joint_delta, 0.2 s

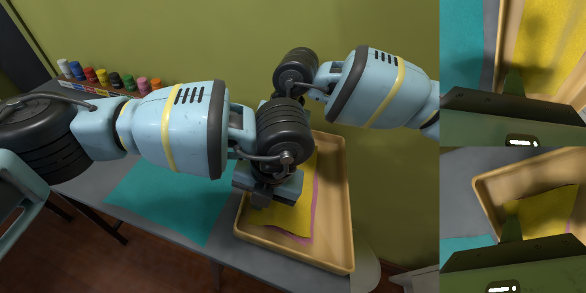R joints 118 33 -86 93 -94 91 -97, 556 -160 20, 0 0 -100, -40 -92 0, 0. L joints 119 -1 -90 96 -94 91 -107, 401 -92 19, 0 1 -100, -41 -91 -1, 0. Torso joints 314. Base. Head -3 49. Camera 220 -4 412, 66 -3 -75, -5 -100 0

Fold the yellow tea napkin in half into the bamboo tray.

R506500504502506507502500 L507499507501508507502500 B500500500
